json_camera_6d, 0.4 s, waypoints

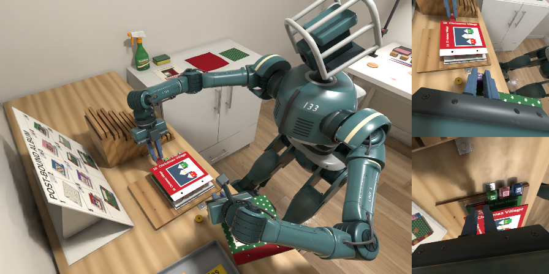R -170 66 926, 18 88 45, 80 -40 45, 14. L 37 169 750, -24 -6 97, 96 -18 23, 14. Base. Camera 749, 2 -74 -67
{"right": {"position": [-0.170, 0.066, 0.926], "rotation": [-0.575, -0.277, 0.770, 0.798, -0.396, 0.454], "gripper": 0.014}, "left": {"position": [0.037, 0.169, 0.750], "rotation": [-0.157, -0.982, -0.101, 0.958, -0.176, 0.227], "gripper": 0.014}, "base": [0.000, 0.000, 0.000]}

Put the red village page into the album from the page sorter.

{"right": {"position": [-0.168, 0.069, 0.930], "rotation": [-0.574, -0.282, 0.769, 0.798, -0.404, 0.448], "gripper": 0.000}, "left": {"position": [0.037, 0.168, 0.750], "rotation": [-0.159, -0.982, -0.098, 0.958, -0.178, 0.226], "gripper": 0.000}, "base": [0.000, 0.000, 0.000]}
